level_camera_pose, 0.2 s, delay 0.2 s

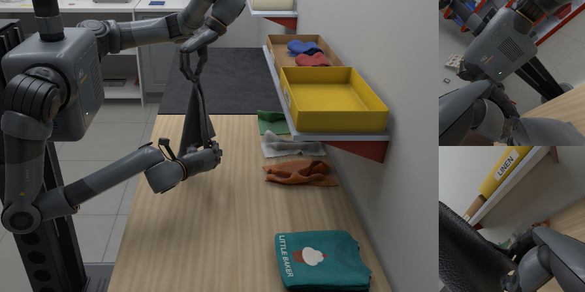R -45 628 1051, 0 18 98, 100 -1 0, 26, tips 17 26 123, 26 69 124, 6 68 124, -14 68 121. L -68 413 1083, 3 99 -13, 97 0 25, 0, tips 14 -44 121, 24 -54 124, 6 -54 124, -13 -49 121. Base. Camera 782, 0 51 86, 100 0 0
R489657513500518598600499500026t500500500i500500500m500500500r500500500 L483603521503599487597500525000t500500500i500500500m500500500r500500500 B500500500

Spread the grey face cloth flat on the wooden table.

R489657513500518598600499501016t499502500i500498500m500497501r500496500 Lt507470483i498519490m500512494
